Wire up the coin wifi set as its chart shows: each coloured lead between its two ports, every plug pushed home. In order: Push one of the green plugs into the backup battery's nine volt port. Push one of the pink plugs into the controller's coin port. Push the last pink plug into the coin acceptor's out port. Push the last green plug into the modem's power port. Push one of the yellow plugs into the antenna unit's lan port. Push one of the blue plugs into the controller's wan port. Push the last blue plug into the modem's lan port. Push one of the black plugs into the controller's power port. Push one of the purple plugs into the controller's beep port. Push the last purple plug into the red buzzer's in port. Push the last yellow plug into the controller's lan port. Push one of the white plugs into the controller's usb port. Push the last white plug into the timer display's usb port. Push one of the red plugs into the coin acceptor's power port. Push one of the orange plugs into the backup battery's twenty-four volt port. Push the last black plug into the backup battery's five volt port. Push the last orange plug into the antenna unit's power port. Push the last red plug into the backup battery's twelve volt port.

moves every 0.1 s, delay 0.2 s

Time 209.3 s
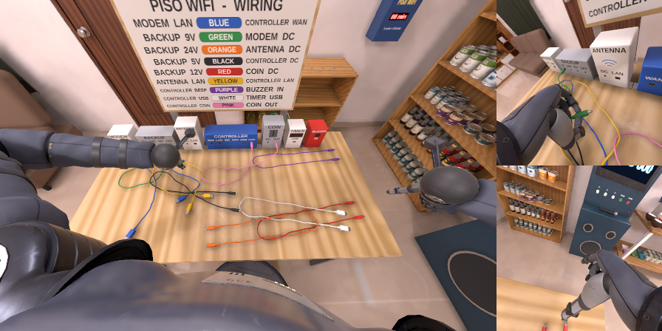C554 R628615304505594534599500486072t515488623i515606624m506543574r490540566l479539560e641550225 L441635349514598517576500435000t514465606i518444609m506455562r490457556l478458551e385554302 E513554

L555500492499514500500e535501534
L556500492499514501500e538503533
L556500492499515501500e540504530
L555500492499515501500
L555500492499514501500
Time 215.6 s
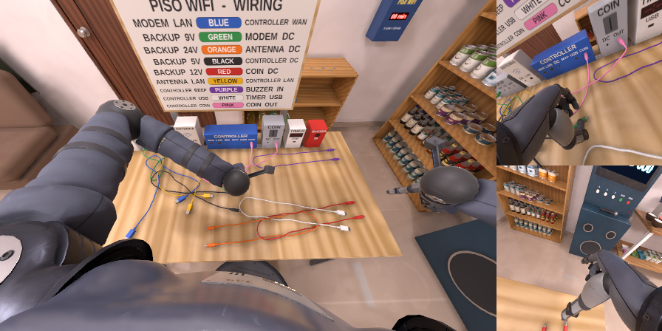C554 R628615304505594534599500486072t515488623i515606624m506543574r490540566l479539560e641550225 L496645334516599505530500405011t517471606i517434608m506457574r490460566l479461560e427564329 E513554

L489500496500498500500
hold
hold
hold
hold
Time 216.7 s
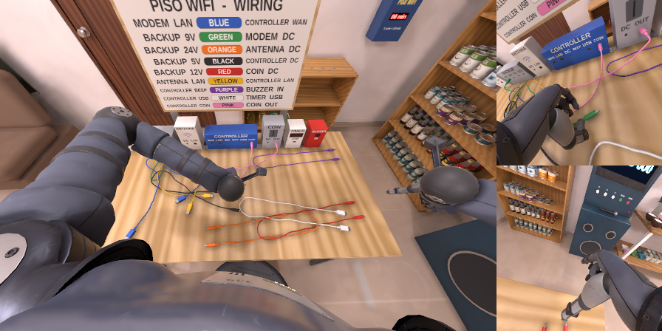C554 R628615304505594534599500486072t515488623i515606624m506543574r490540566l479539560e641550225 L493651333515599507541500409011t517471606i517434608m506457574r490460566l479461560e428570328 E513554

L499511500
L500509500
hold
hold
hold
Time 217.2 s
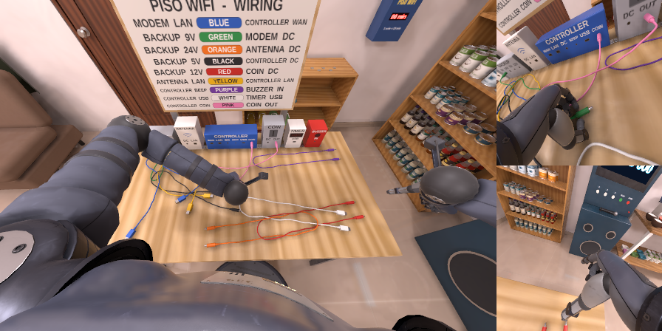C554 R628615304505594534599500486072t515488623i515606624m506543574r490540566l479539560e641550225 L494657333515599508544500410011t517471606i517434608m506457574r490460566l479461560e430573328 E513554

Lt500496500i500504500
hold
Li500505500
Li500505500
Lt500498500
Lt500498501i500505500
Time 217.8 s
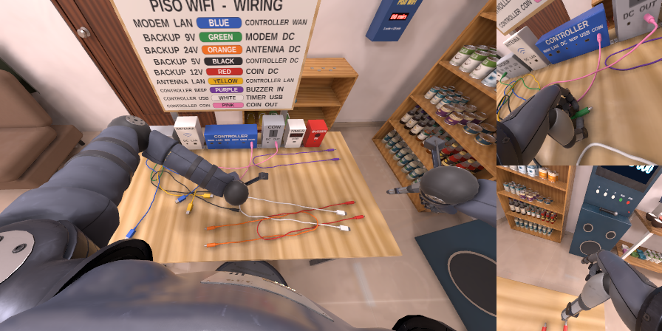C554 R628615304505594534599500486072t515488623i515606624m506543574r490540566l479539560e641550225 L494657334515599508544500410006t517468606i518437608m506457574r490460566l479461560e430573328 E513554

Li501505500
Lt501498500i501505500
Lt501497500i501505500
L500503499t500500499i500502499
Lt501497498i501505497m500500498r500500498l500500498
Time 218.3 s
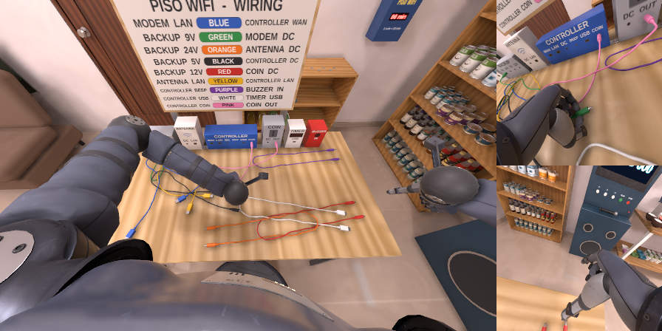C554 R628615304505594534599500486072t515488623i515606624m506543574r490540566l479539560e641550225 L494657334515599508544501410002t517465606i518441608m506457574r490460566l479461560e430573328 E513554

Lt501493496i501508495m500500497r500500497
Li501508496m500500497r500500497l501500497
Lm500500497r500500497
Lm500500497r500500497l501499498
Lm500500497r500500497l500500498
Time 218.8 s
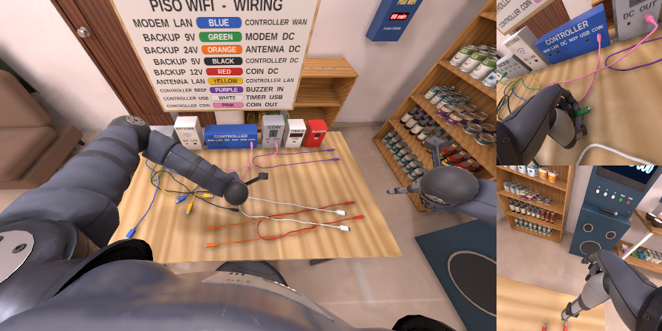C554 R628615304505594534599500486072t515488623i515606624m506543574r490540566l479539560e641550225 L494657334515599508544501410000t518464605i519442607m506457572r490460563l479461557e430573327 E513554

Lm500500497r500500497l500500498
Lt501493496i502509496m500500497r500500497l500500498
L500498498t501491495i502511495m500500497l500499498
L500493498t501490495m500500497r500499498l500499498
L499483500500499500500l500499498
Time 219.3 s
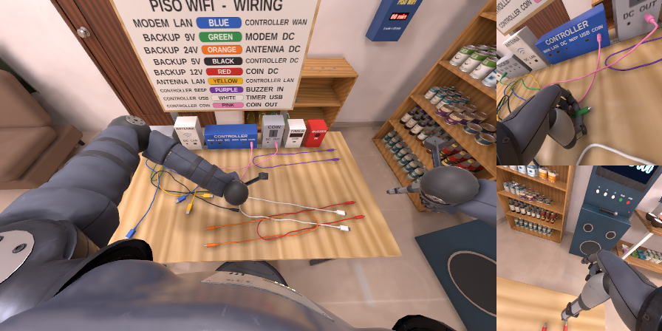C554 R628615304505594534599500486072t515488623i515606624m506543574r490540566l479539560e641550225 L494657334515599508544501410000t518464605i519442607m506457567r490460559l479460554e430573328 E513554

L496473501i502511494m500499498
L489465502500497500500r499499499l500499499
L482462502500496500500
L471467504500493499500
L461476506500491499500m500499499r500498499
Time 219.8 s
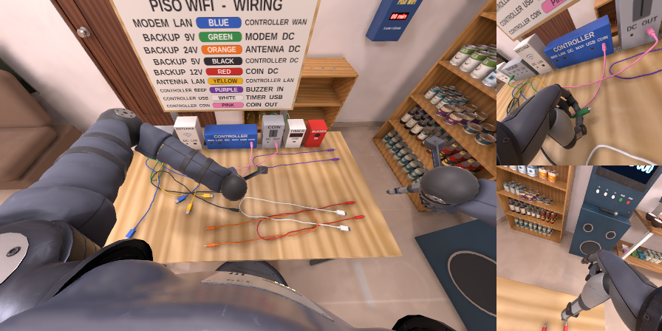C554 R628615304505594534599500486072t515488623i515606624m506543574r490540566l479539560e640550225 L492646334515599508546500411000t518464605i519443607m506456563r490459557l478459551e426567328 E513554

L453488507500489499500
L448496507501488499500e457488477
L445500507501487499500
L445500507501487500500
L445500507501487500500
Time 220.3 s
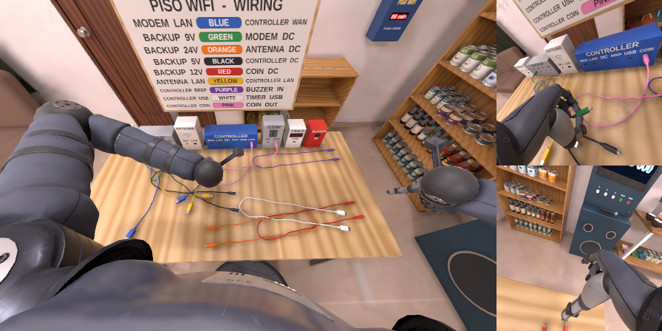C554 R628615304505594534599500486072t515488623i515606624m506543574r490540566l479539560e641550225 L471636337515598511560500420000t518464605i519443607m506455562r490457556l478458551e406558320 E513554

L445500507501487499500
L445500508501487499500
L445500508501487500500
L445499508501487500500
L446499507501487500500
